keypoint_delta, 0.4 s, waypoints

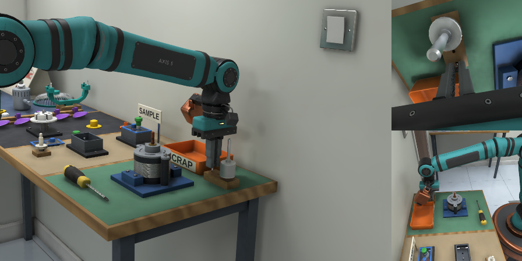R 60 396 1214, 0 100 0, -78 0 -63, 8. Camera 442, 1 25 97, 100 -4 0

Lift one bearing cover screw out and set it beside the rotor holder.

R500510500495499495507499504
